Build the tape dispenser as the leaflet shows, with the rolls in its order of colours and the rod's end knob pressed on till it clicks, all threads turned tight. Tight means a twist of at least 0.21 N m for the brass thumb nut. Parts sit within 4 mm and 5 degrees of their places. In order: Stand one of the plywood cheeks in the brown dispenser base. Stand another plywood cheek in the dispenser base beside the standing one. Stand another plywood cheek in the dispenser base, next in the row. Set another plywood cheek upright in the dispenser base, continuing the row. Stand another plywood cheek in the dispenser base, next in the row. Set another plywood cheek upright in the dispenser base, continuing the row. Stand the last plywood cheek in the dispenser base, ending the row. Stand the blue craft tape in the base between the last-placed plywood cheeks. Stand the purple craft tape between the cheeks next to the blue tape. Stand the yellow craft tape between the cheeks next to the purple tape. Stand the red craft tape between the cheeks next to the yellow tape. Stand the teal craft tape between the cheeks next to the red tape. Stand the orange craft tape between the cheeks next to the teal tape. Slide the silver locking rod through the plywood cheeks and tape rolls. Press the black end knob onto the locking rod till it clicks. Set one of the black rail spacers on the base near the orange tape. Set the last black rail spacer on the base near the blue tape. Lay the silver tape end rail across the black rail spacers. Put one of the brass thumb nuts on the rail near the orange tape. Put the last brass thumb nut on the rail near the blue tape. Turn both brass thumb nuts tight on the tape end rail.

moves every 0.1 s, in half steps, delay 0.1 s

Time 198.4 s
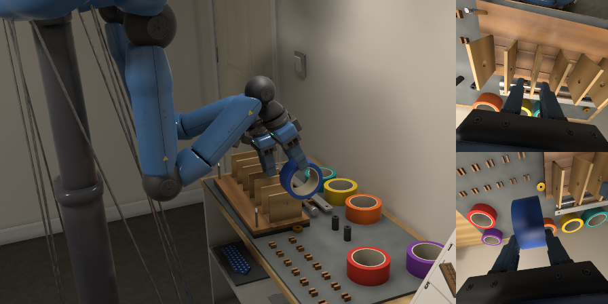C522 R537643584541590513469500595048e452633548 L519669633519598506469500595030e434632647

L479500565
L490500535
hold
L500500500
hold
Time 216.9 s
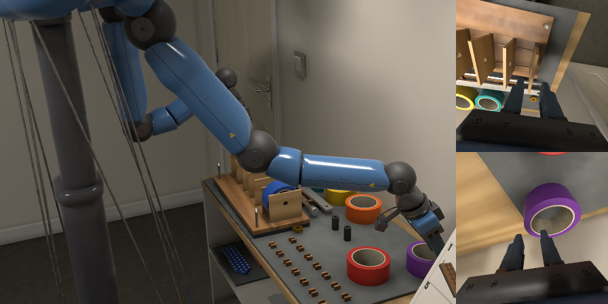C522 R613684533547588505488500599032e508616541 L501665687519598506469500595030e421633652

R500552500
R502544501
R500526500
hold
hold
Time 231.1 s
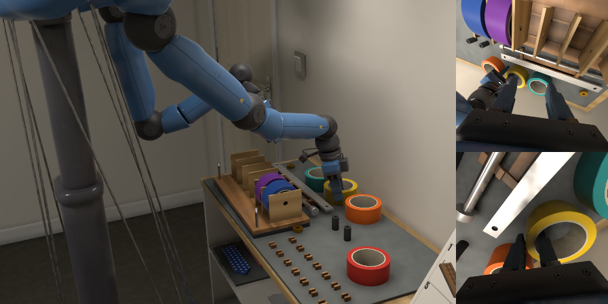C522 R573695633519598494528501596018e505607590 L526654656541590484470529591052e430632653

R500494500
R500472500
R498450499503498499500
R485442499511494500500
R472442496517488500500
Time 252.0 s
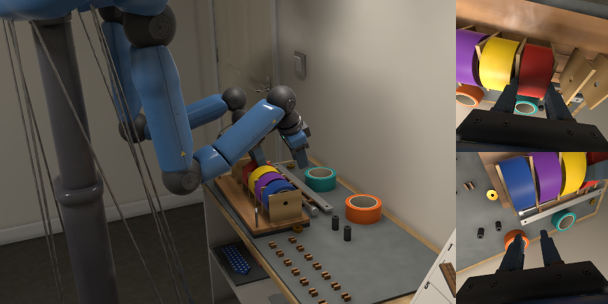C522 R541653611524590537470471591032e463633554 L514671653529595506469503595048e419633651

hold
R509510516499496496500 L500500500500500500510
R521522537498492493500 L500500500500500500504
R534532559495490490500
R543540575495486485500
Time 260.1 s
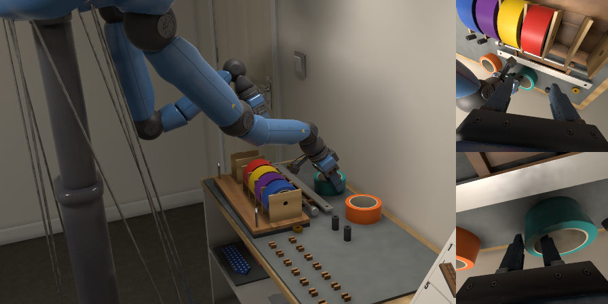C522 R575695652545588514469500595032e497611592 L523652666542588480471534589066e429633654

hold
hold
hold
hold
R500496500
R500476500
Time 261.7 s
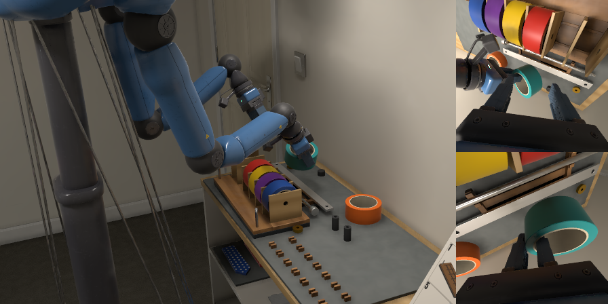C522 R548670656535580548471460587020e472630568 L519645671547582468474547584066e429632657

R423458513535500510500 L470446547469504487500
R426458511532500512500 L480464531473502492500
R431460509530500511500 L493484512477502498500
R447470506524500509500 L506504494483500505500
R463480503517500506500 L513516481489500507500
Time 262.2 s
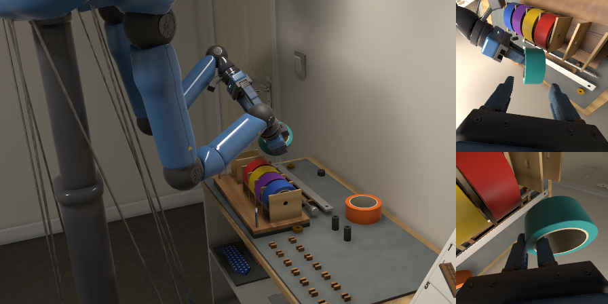C522 R528659659528566570477434572020e461633556 L514636680551568447480569570066e432632662

R480488501509500503500 L510514484494500504500
L504506495
hold
hold
hold
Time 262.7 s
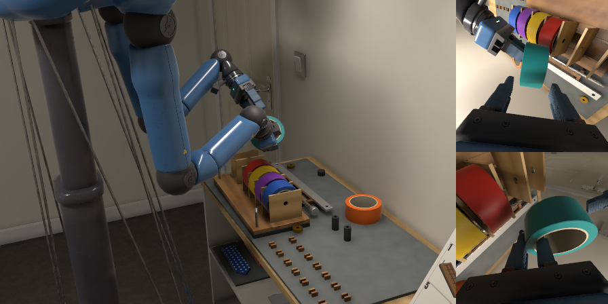C522 R525657659527562573478430568020e459633555 L516638678549567445478571567066e432632662

hold
L499498497
R499498497
hold
hold
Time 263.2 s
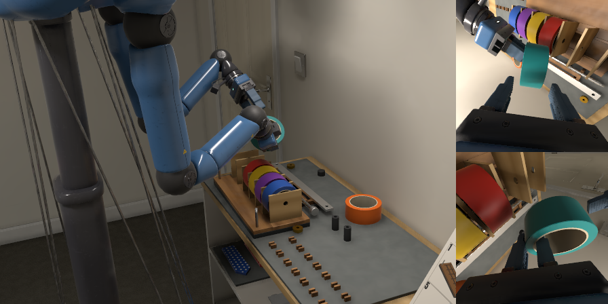C522 R525657659527562573478430568020e459633555 L516638677549567445478571567066e432632662

hold
L508510490499500502500
L515520482
L516524478
L513520481502498501500
L507512488
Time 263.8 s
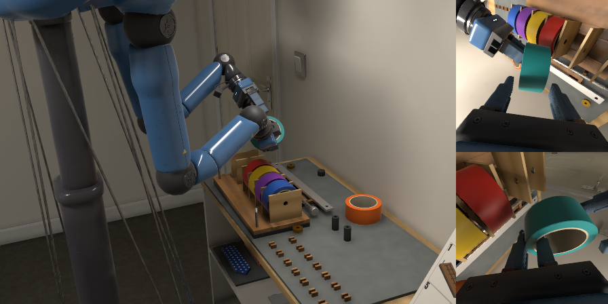C522 R525657659527563573478430568020e459633554 L519642674549568445477571567066e431632660

hold
hold
L499500502500500500460
L500500500500500500460
L500498500500500500460
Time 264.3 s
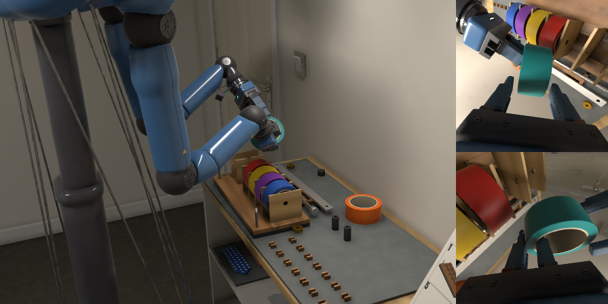C522 R525657659527563573478430568020e459633554 L519643673549568446477570567066e431632660

hold
L500498500500500500460
L500500500500500500490
R500498500501500498512 L500500500500500500490
L500500500500500500490
hold
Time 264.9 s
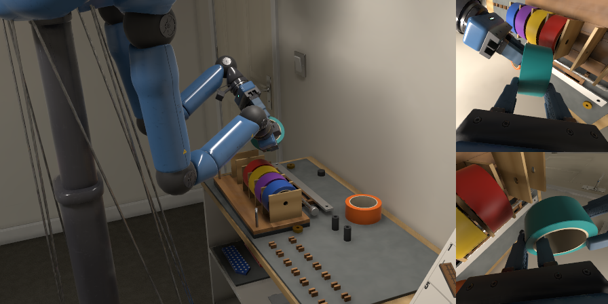C522 R525657659527563573478430568020e459633554 L519643673549568446477570567048e431632660

R498500499
R499498497
R504484482
R510468467 L498498499
R512464460496498501500 L495498496508500501500
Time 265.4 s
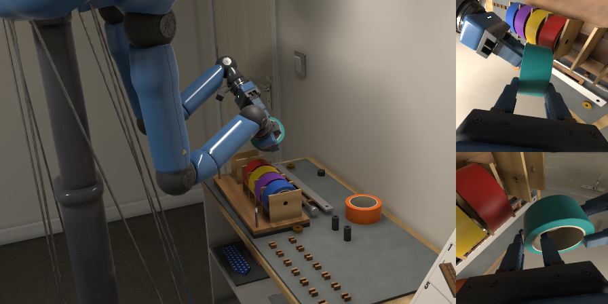C522 R525656658527562573478430568032e459633554 L519643673549568446477570567048e431632660

R515470459489498500500 L490498492520498503500
R514486462479496499500 L489500490528498504500
R512502466471496498500 L487500489533498503500
R514510467467496499500 L487500489535498504500
R513510469465494498500 L486500491535498504500
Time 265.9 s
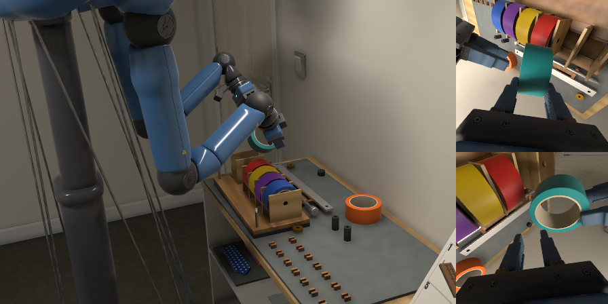C522 R529651646525574562475443578032e462633556 L517644671547581464474551582048e427633655

R512510468465494498500 L486500491534498506500
R512508468467496499500 L484498490536498507500
R510508472473496499500 L484496490537498505500
R506506479481496500500 L485496488535498504500
R502502490489498500500 L485498488532498505500
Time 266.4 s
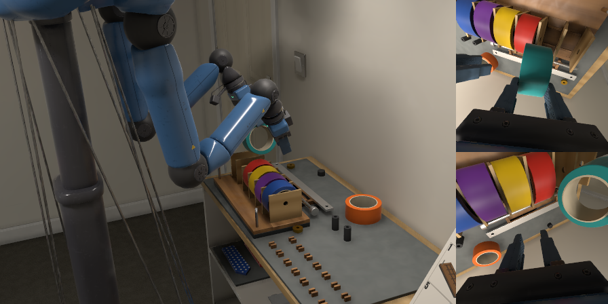C522 R532654638524589540470468590032e467632562 L513643668543590495470519593048e422633652

L483504489528500506500
R500500500 L482516491519500507500
L483526494508500507500
L489520496
hold
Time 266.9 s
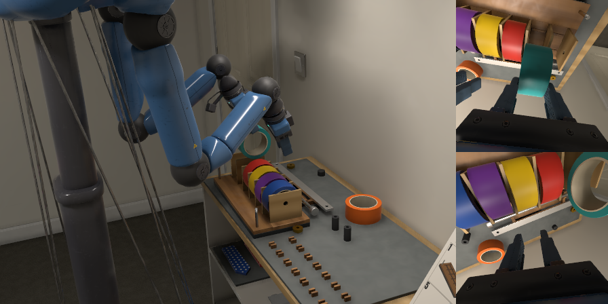C522 R532654637524590537470470591032e467631562 L508647666538592512469500595048e417633650

hold
hold
L500502500502500501500
L500506500501500503500
L500510500
L500510500499500502500
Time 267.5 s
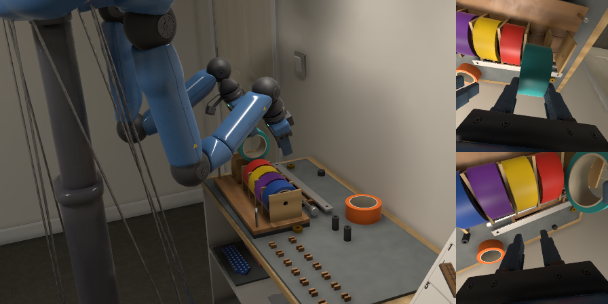C522 R533654637524590537470470591032e467631562 L508648666537592512469500595048e417633651

L500510500501498503500
L502508501501498503500
L501504498499500502500
L500500500
L500498500
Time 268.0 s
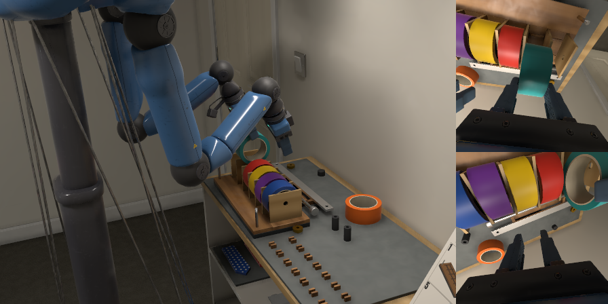C522 R533654637524590537470470591032e467631562 L509651666535593513468499595048e417633651

hold
L500502500
L500520500499500504500
L502540501497500509500
L503554503493500508500
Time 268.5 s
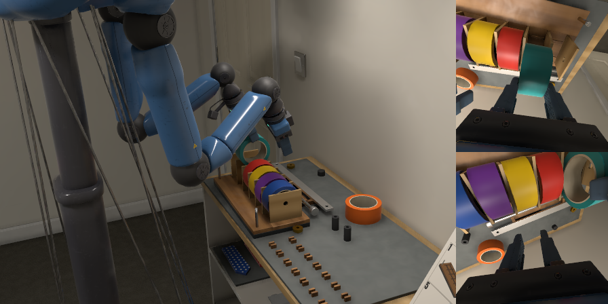C522 R532654637524590537470470591032e467631562 L509654666533594512468499595048e417633651

L503558503492500505500
L499552502494500504500
L497538501
L498530499
L498526499
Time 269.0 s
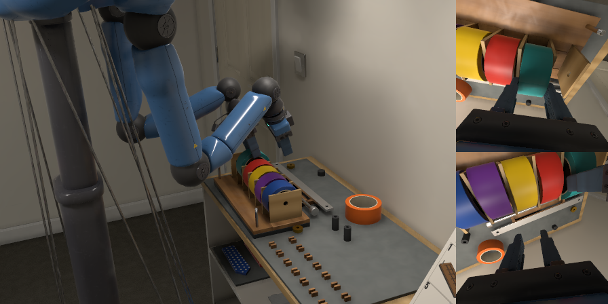C522 R533654637524590537470470591032e467631562 L509668667529596507468502595048e417633650

L500514500
L500504500
hold
hold
R519510488497502501500 L500500500500500500510
R541522474492504504500 L500500500500500500504
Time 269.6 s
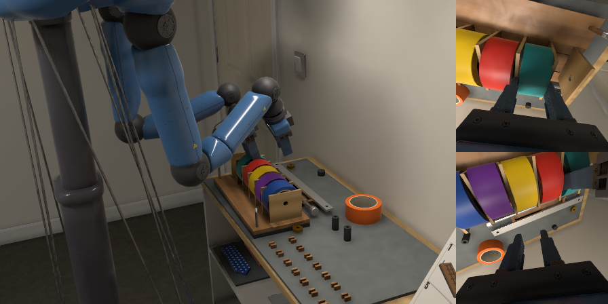C522 R533654637524590537470471591032e467631562 L509671667529595507468502595048e415633650

R563534461489506507500
R577542451487506506500
R585546448485508507500
R585544448485508507500 L500496500
R582544449485506507500 L500476500
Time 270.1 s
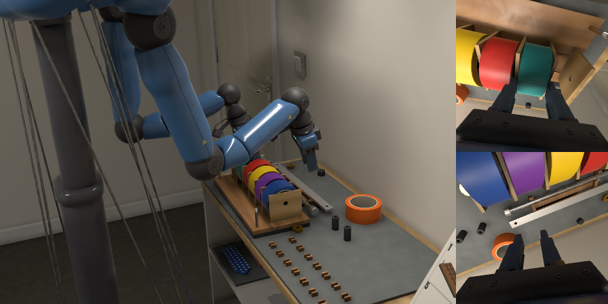C522 R552665625520595525477480595032e476629565 L509671667529595507468502595052e415633650

R583544447483506507500 L500458500
R583544447483508507500 L500452500
R583544447485508507500 L498458499
R583542447485508505500 L500474500
R580540450485508505500
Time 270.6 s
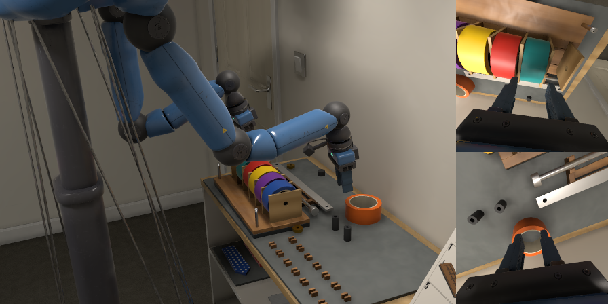C522 R577679609513599508485494599032e498620570 L509660667529595508468502595052e419633651

R565532462488506504500
R546522474492504504500
R522510487 L498500499
R506500496498500499500
R498498499
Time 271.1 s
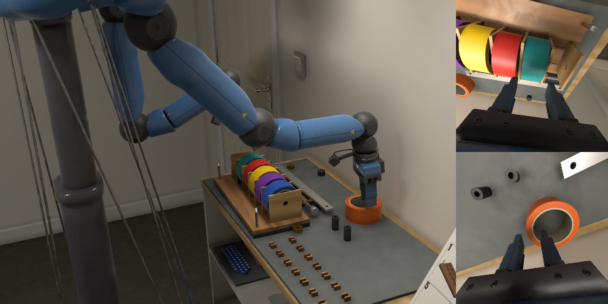C522 R588684603510600501489500599032e509612572 L509661667529596507468502595052e419633651

hold
hold
hold
L502500501
hold
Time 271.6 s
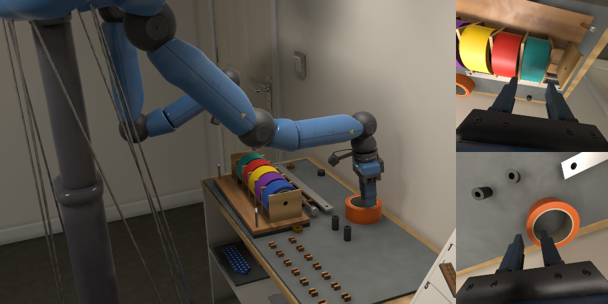C522 R588684603510599501489500599032e509612572 L509661667529596507468502595052e419633651

L500500500
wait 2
R500522500
R501546498
R499552497
R501544498
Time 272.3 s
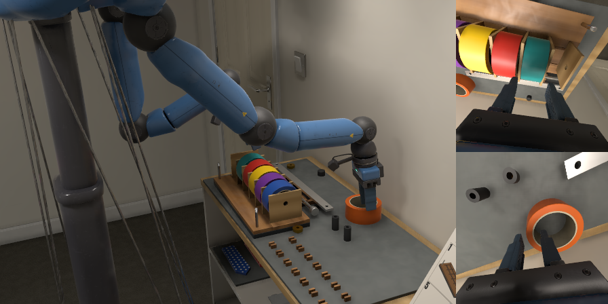C522 R588690603510600501489500599032e511610573 L509661667529595508468502595052e419633651

R500526500
hold
hold
R498498499500500500468
hold
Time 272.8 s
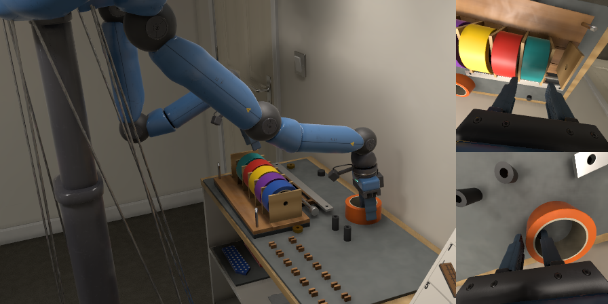C522 R588695603510599501489500599032e513608573 L510661667529595507468502595052e419633651

R500500500
hold
hold
hold
R500494500
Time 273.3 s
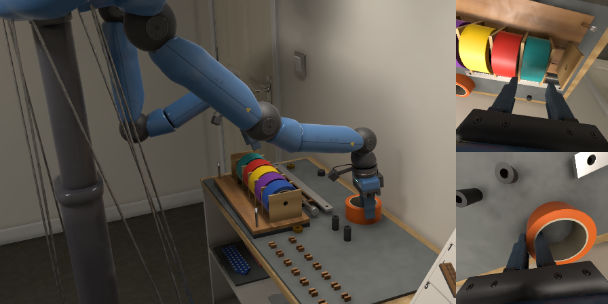C522 R588695603510599501489500599017e513608573 L510661667529595507468502595052e419633651

R498472499
R494448504502500501500
R477438522508498501500
R456444539516496504500 L499498502498500499514
R433456556521494506500 L500488506491502497500
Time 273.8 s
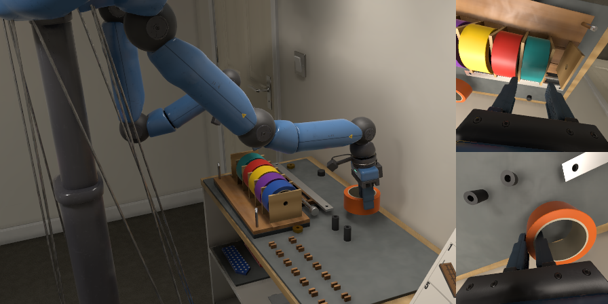C522 R585685606509599505488496599017e505615571 L510661667529596507468502595052e419633651

R422464569528494506500 L502476513483502494500
R416466574530494506500 L503466520476500489500
R415466576530492506500 L504458523469500487500
R415466576530492506500 L504452525467502486500
R416466574529492508500 L505452527467502486500
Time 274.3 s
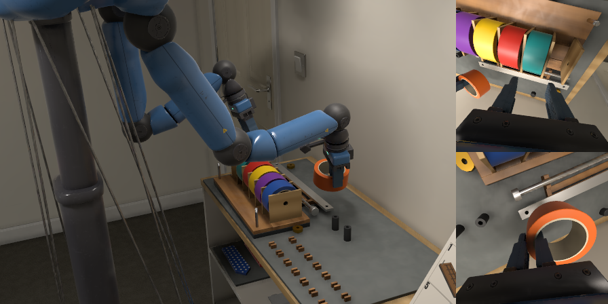C522 R563675624503595530482471594017e489624568 L511652671537592487471525592054e423633653

R416466574529492508500 L505452527467502486500
R416466574531494507500 L506452525467500486500
R416466574531494507500 L504450525467500486500
R416464574530492506500 L504452525467502486500
R417464572530492506500 L509466516470502489500
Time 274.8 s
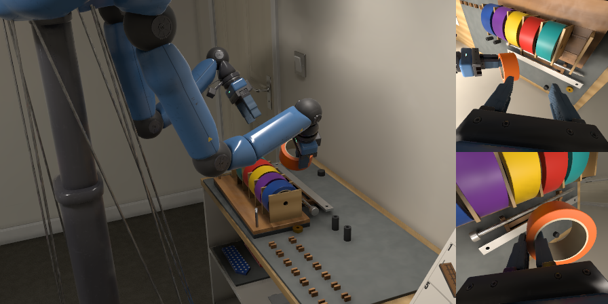C522 R542666642496585553479448583017e480628566 L512640678547579461476554581066e428632658

R420466567529494508500 L513482505474500495500
R439472552523496506500 L516502491480500501500
R459480536516496504500 L518516481487500506500
R479490518 L511516483
R494496504504500501500
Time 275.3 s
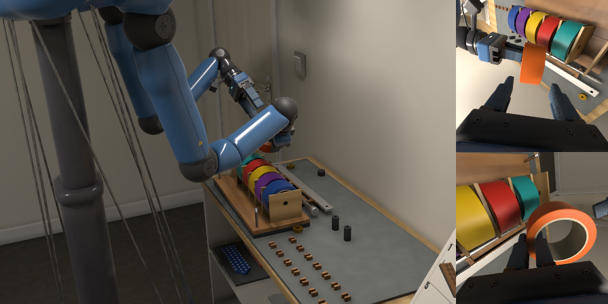C522 R523658659488571569478430568017e472630565 L516638678549567445478571567066e432631662

hold
hold
hold
hold
hold
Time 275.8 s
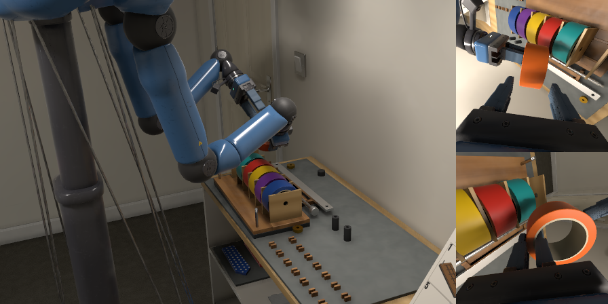C522 R523658659488570570478429567017e472630565 L516638678549568445478571567066e432631662

L498498499
hold
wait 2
L507510492
L517522483
L518524479
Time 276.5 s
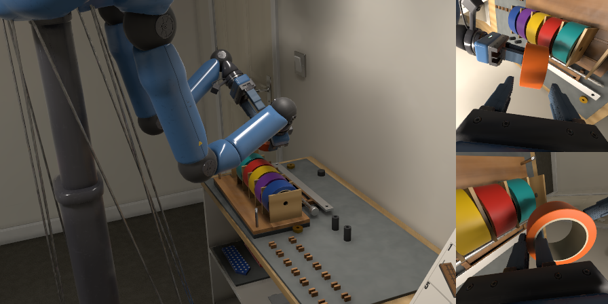C522 R523658659488570570478429567017e472630565 L517640676549568445478571567066e432632661

L516520480
L509512488
hold
hold
L500500500499500502460
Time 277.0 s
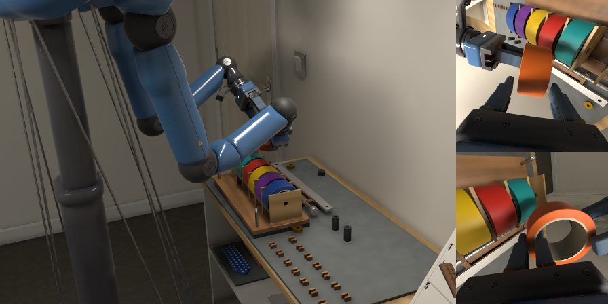C522 R523658659488570570478429567017e472630565 L520643673549568445478571567066e431632660

L500500500499500502460
L500500500500500500460
hold
hold
L498498499
hold
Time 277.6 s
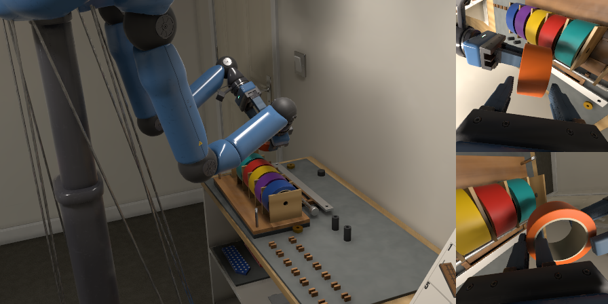C522 R523658659488570570478429567017e472630565 L520643673549568445478571567066e431632660

L500500500500500500460
L500500500500500500490
L500500500500500500490
R500498500500500500515 L500500500500500500490
hold
hold
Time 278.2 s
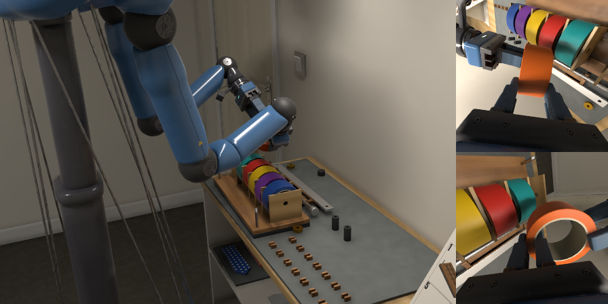C522 R523658659488571570478430568017e472630565 L520643673549567444478571567048e431632660

R498498499
hold
hold
R501496496
R506482483
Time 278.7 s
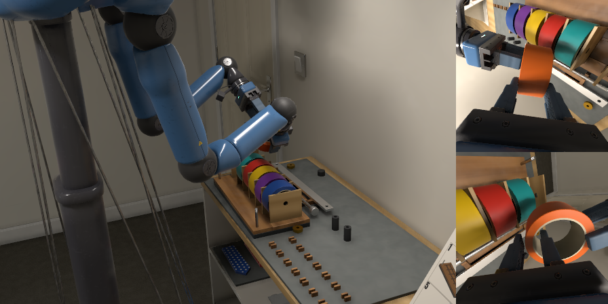C522 R523658659488571570478429567032e472630565 L520644673549568445478571567048e431632660

R510466467 L498498499502498501500
R512464462497502497500 L493498502510498502500
R512472466491502490500 L488498504518500502500
R511488476483504483500 L483498507526498503500
R509502486478508479500 L478500509535498504500
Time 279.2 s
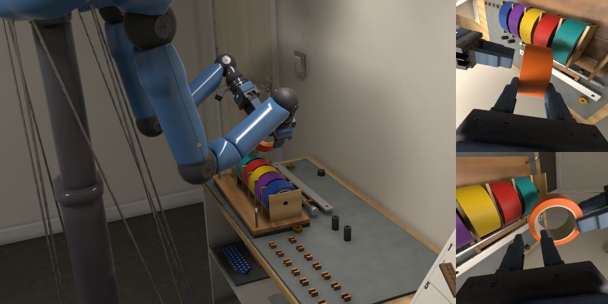C522 R526651651493574567476434571032e472631563 L518644674548574453476563574048e431632659

R508508490474508478500 L476500513537498505500
R508508490474508478500 L479498511535498504500
R508508490475508476500 L479498511535498504500
R508508490475508476500 L479498511537498505500
R506504489479508482500 L479496511537498505500
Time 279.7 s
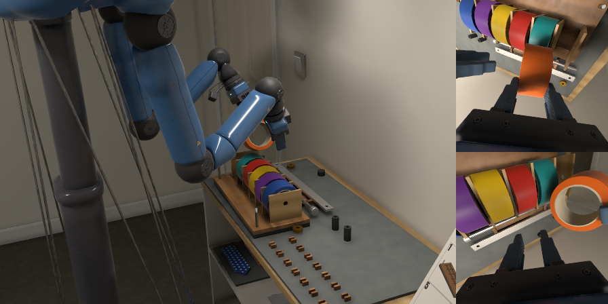C522 R529653648515587547470459586032e470631565 L512644677545587482472533590048e426633655

R505502493484506486500 L477496511535498504500
L477500511532496505500
R501500498497502497500 L478504509530498506500
L478516503519500507500
R500500500500500500500 L480526497508500507500
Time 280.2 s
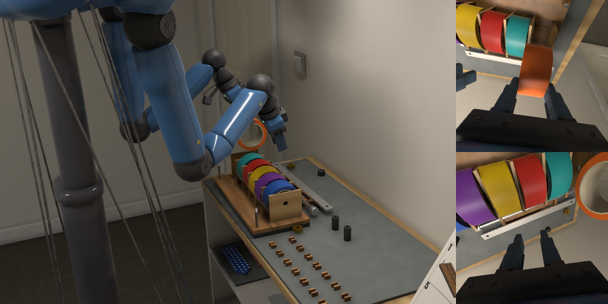C522 R530654646525590537471471591032e469630567 L505645680540591511469502595048e418633650

L488520498
hold
L500498500500500500500
hold
hold
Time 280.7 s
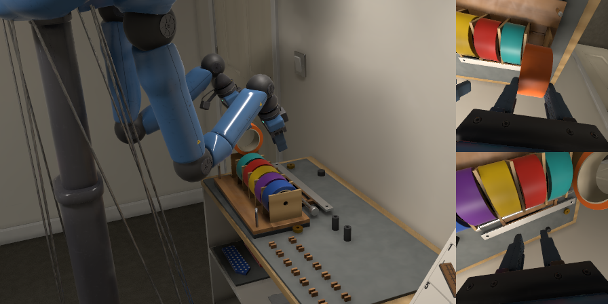C522 R530654647524590537470471591032e469630567 L504648680538592512469500595048e416633650

L501504498
L500508500499500502500
L500510500
L500510500499498504500
L500512500
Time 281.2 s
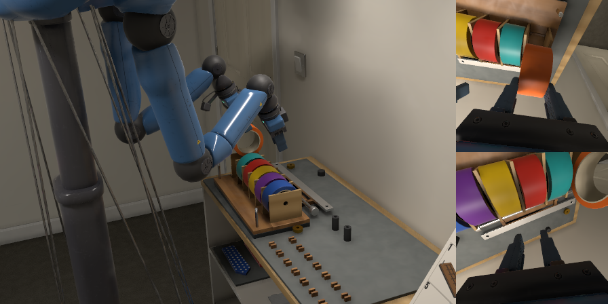C522 R530654647524590537470470591032e469630567 L504650680536593512469500595048e416633650

L501506498499500502500
hold
hold
L500502500
L502522501499500504500
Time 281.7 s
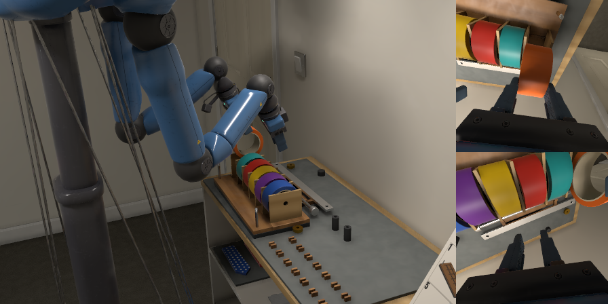C522 R530654647524590537470470591032e469630567 L504651680535593512469500595048e416633650

L501542503497500509500
L503554503493500508500
L503558503492500505500
L499550504494500504500
R498498499 L497538501
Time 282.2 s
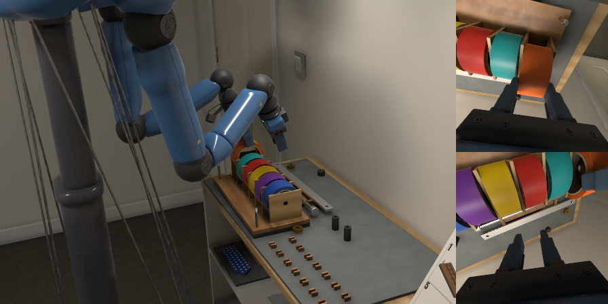C522 R530654647524590537470470591032e469630567 L505665681529595506469503595048e416633650

L498530499
L498524499
L500514500
L500504500
hold
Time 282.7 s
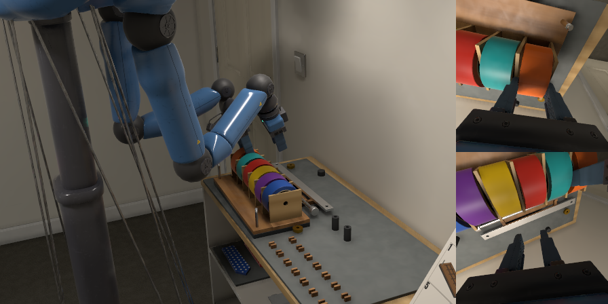C522 R529654646524590537470470591032e469630567 L505671681529595506469503595048e415633649

hold
R504506495497490501490 L500500500500500500510
R508510490495478502500 L500500500500500500504
R509514486495470502500
R510518484494466504500
R512520485492464504500
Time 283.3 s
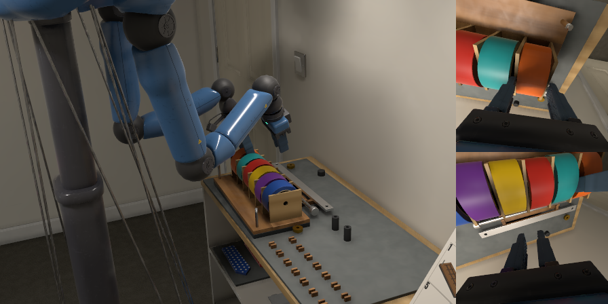C522 R531656644516591538456473585022e471630567 L505671681529595506469503595052e415633649

R514520486492464504500 L498496499
R512518483492464504500 L498478499
R511518483492464504500 L500458500
R512518483492464504500 L500450500
R512518483492464504500 L500456500
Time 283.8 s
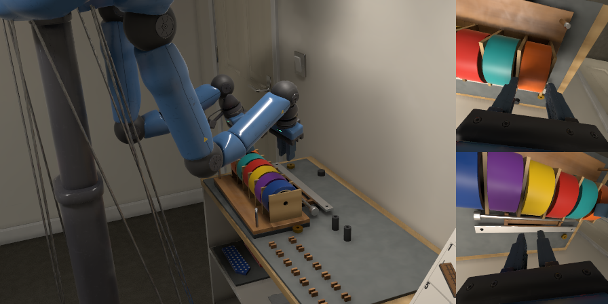C522 R534662640500594534430476567022e478628569 L505665681529595506469503595052e416633650

R512518483492464504500 L500476500
R513518481492464504500 L500492500
R513518481493464502500
R511518483493464502500
R513518481492464504500
